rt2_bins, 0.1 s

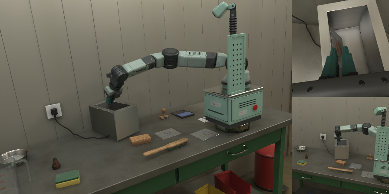R 344 620 1120, 61 15 -77, 29 -95 5, 12. Camera -965 1005 1477, 87 -42 -25, -45 -89 -9

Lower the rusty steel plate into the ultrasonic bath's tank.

0 128 128 129 128 128 128 221
